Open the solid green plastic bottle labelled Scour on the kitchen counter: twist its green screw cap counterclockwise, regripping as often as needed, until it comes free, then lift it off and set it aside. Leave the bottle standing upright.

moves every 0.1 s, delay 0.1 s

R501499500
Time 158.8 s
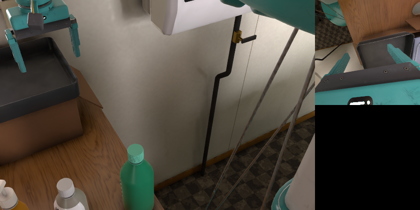C542 R442608404500600500412500452110e497543397

R501497500
R501490500e500491500
R502482499e501482499
R502476499e501477499
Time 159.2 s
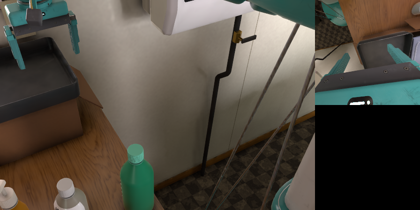C542 R442604405500600500412500452110e497539397

R502474499e500477500
R501477500e500480500
R501481500e500481500
R501486500e500483500
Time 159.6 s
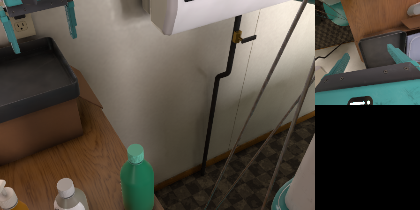C542 R442594405500600500412500452110e497530397

hold
hold
hold
hold
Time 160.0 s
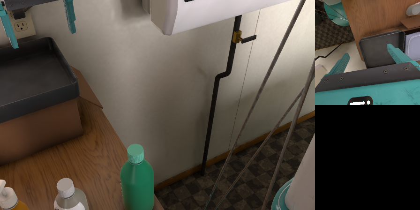C542 R442593404500600500412500452110e497528397

hold
R509500489502507498496
R517502478504515496489
R524506467506521495500e509512467
R529508463507525494482e512503465
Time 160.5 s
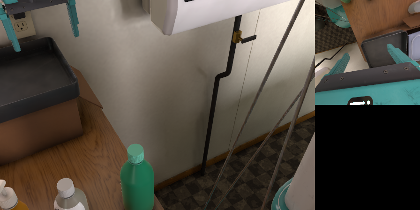C542 R447594399504600503406505465100e499531389

R533512462508527494500e515504463
R534514463509527494493e515502465
R534515465510527495500e514504467
R535516466511527496493e514506468
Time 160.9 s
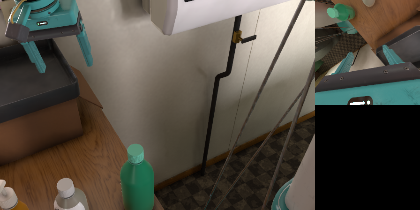C542 R460600382516598512401515506085e505533374

R536518468512527496500e515510469
R537520470512527496494e514509473
R538522472513526497500e511505476
R538522474514525498493e512507476
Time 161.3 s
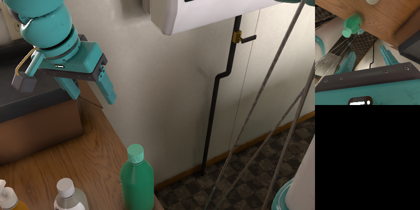C542 R477610367529593521415515551072e511536362

R537522476514524499500e509507479
R534521479513523500497e510513481
R529518484511519500500e508513485
R521514489508514500500e505507491
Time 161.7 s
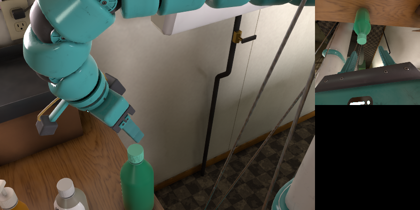C542 R490618359537588528434504575062e516541353

R512507494504507500500e500501496
hold
hold
hold
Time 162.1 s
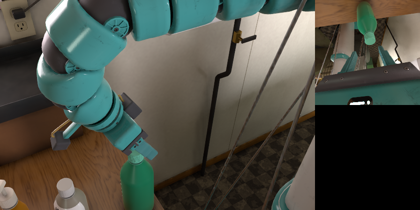C542 R494621356540587530441500581062e516542352

hold
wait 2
R502500501500501500500
hold
R501499501
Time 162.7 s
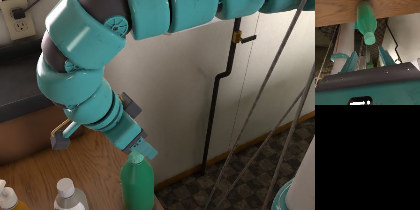C542 R495621356540587529442500581062e516542352

hold
hold
R496507505500500500497
R491515508500500500490
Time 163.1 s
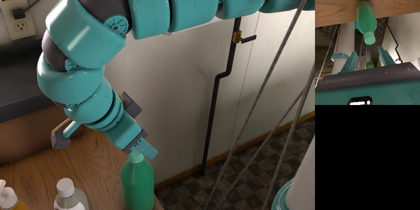C542 R494621356540587529442500581062e515543352

R492521507e488513506
R497522502500499500486e488508504
R501517501e494506502
R501511501e499503501
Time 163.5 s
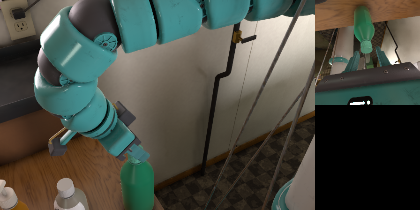C542 R492630358541586530441500581048e511548354

Re499501501
R500500500
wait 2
R501500500500500500490
R502501501500500500460
